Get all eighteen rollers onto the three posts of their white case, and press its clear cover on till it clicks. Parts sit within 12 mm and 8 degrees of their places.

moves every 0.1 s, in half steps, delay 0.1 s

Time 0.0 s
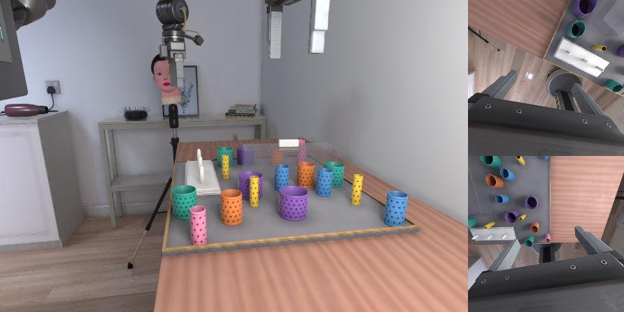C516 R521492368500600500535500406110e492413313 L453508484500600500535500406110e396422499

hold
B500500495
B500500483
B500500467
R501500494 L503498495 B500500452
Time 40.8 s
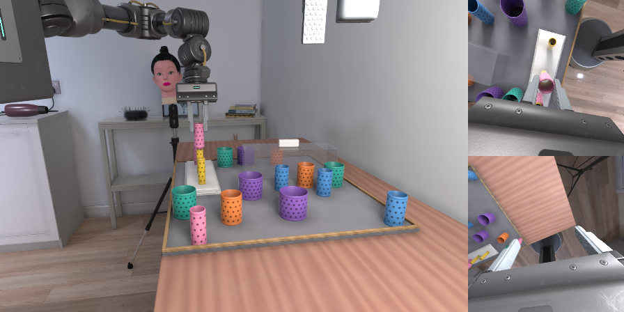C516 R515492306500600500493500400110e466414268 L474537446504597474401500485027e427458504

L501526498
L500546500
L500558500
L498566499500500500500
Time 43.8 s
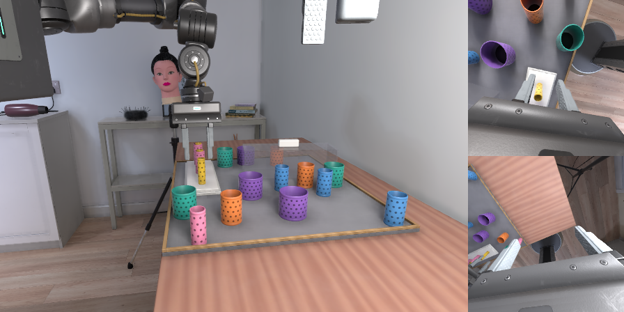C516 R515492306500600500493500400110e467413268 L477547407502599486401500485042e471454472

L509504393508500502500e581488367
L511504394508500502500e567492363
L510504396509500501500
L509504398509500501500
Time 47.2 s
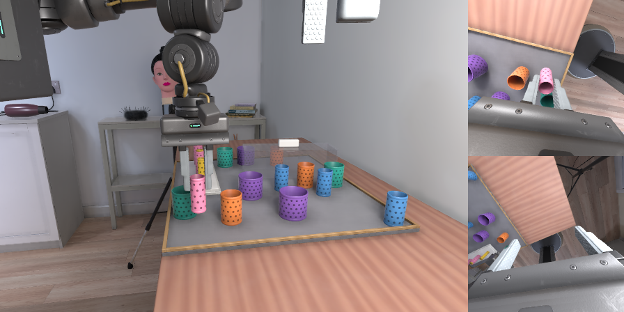C516 R515492306500600500493500400110e467413268 L481544377500600500401500485026e490450428

L492460598e470460599
L491472602
L490478604
L491480607
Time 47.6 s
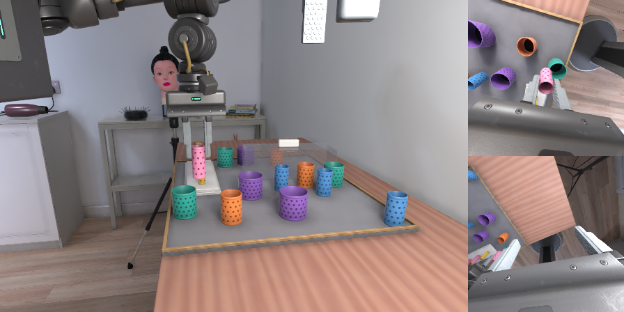C516 R515492306500600500493500400110e467413268 L479538398500600500401500485026e482444450

L492482608
L492484605e435492603
L491486600e431494594
L493496580
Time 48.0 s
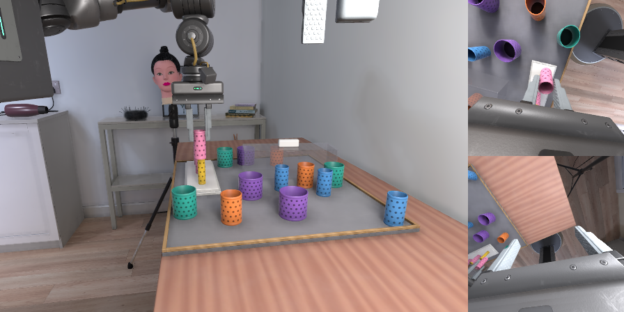C516 R515492306500600500493500400110e467413268 L477535419500600499401500485026e469442472

L496512552
L499518525
L500512507
hold
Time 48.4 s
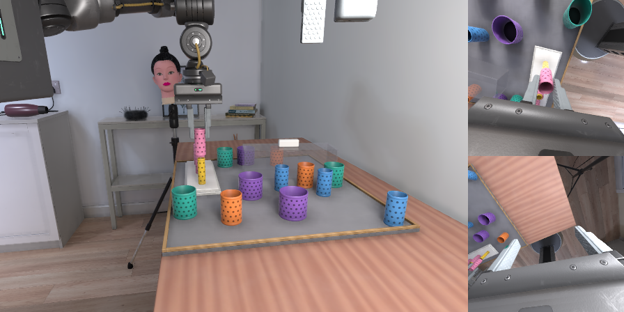C516 R516492306500600500493500400110e467413268 L477537425500600500401500485026e464445479

hold
hold
L500512500
L502526501
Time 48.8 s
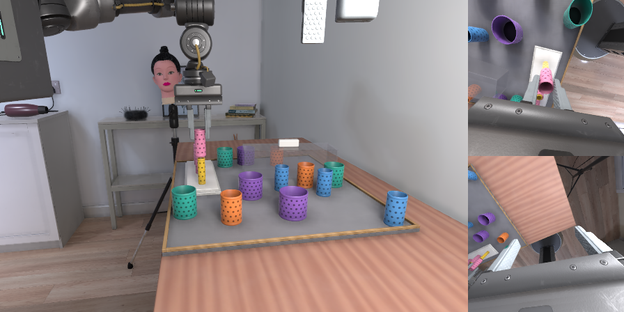C516 R515492306500600500493500400110e467413268 L477538424500600500401500485026e464446478

L502544501
L500558500
L500564500
L498564499
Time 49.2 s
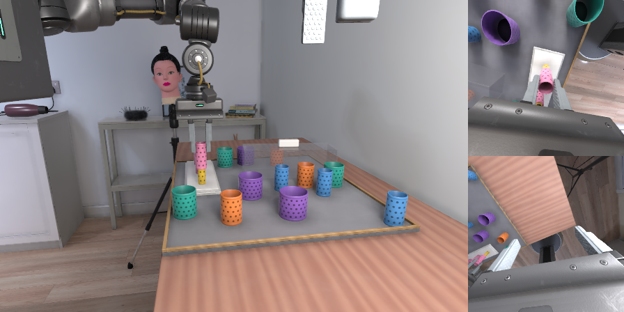C516 R515492306500600500493500400110e467413268 L477551424499600500401499485026e467454478

L500548500e509530494
L500530500e506516494
hold
L498502499
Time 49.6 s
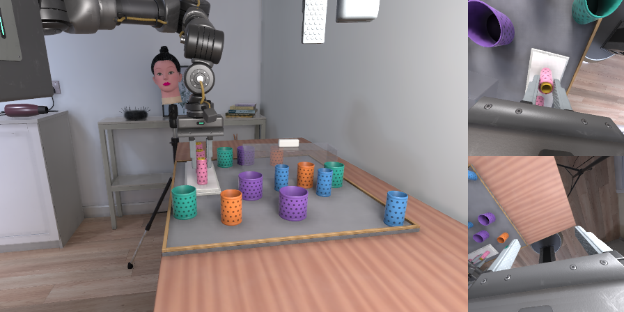C516 R515492306500600500493500400110e467413268 L477556424500600500401500485026e468458477

hold
hold
L500500500500500500524
hold
hold
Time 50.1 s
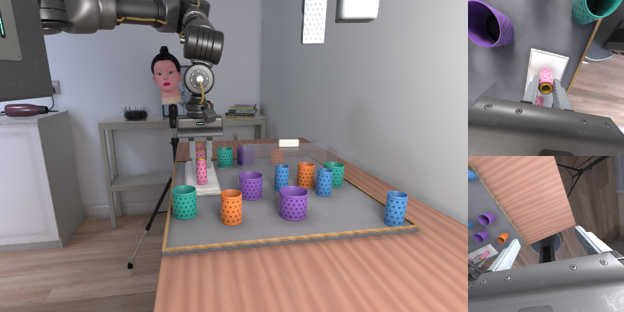C516 R515492306500600500493500400110e467413268 L477557424500600500401500485045e468458477

hold
L500496500
L500482500
L501464498
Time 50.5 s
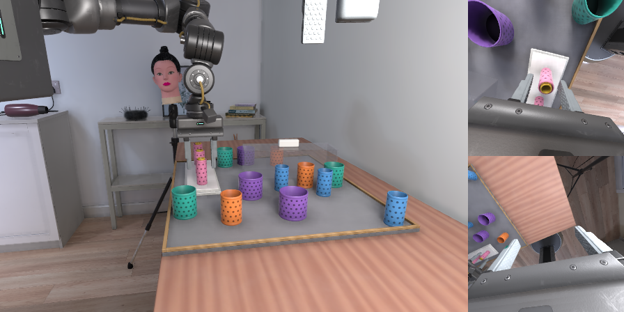C516 R515492306500600500493500400110e467413268 L477556425500600500401500485050e468457477

L514448497
L534446495
L566462491
L593486486e527484463
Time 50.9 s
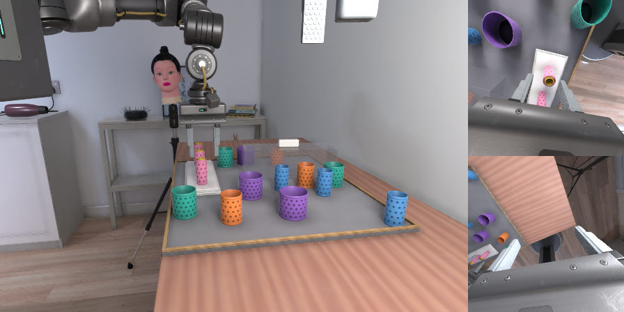C516 R515492306500600500493500400110e467413268 L484545423500600500401500485050e468451476

L608502484e536492452
L613506485
L611508484
L609508482
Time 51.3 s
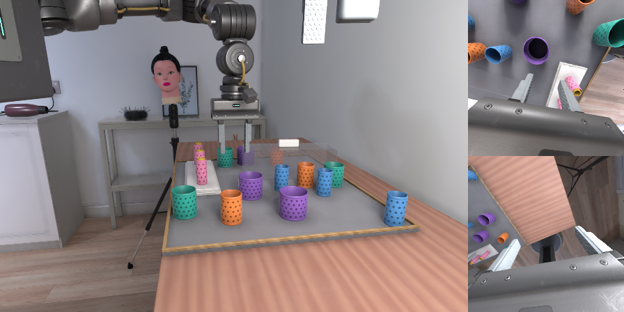C516 R516492306500600500493500400110e467413268 L507546420499600500401499485050e476451465

L611508484
L611508484e541508422
L611510484e541512410
L610510485e539518402
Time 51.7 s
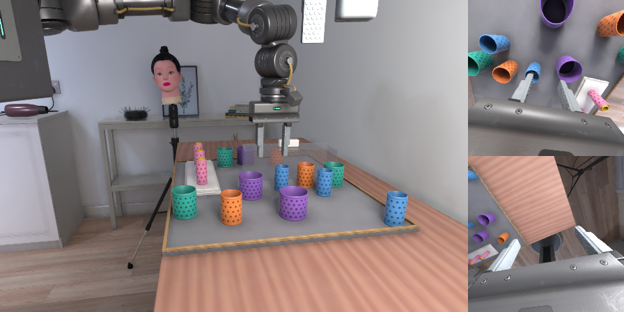C516 R515492306500600500493500400110e467413268 L527548417499600500401499485050e485453448

L607512486
L600512486
L577518489
L550520491
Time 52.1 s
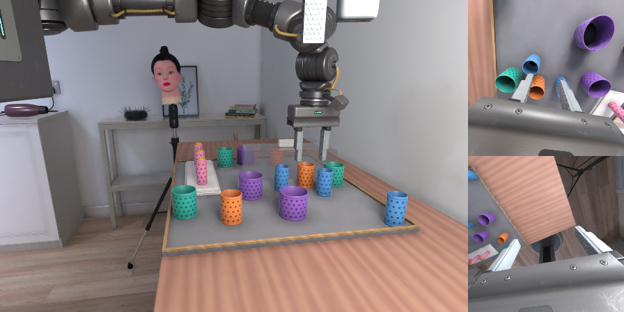C516 R515492306500600500493500400110e467413268 L549550414499600499401499485050e491461424

L525516497
hold
L501502503
hold
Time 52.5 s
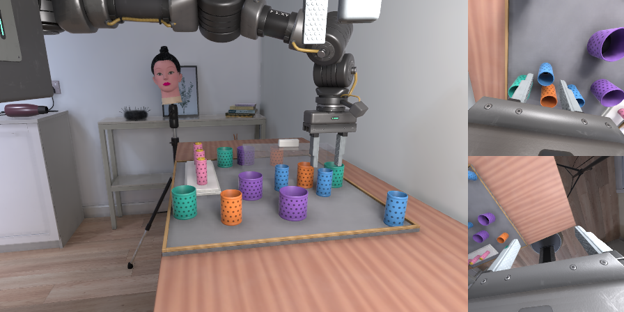C516 R515492306500600500493500400110e467413268 L553552413500600500401500485050e492466417

hold
L500520500
L500538500
L500542500
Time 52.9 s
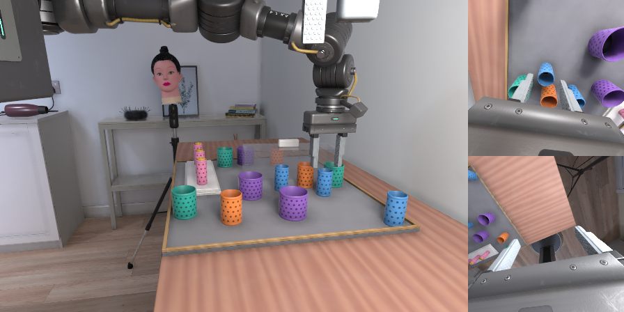C516 R515492306500600500493500400110e467413268 L553556413500600500401500485050e491469416

L500534500
L500520500
hold
hold
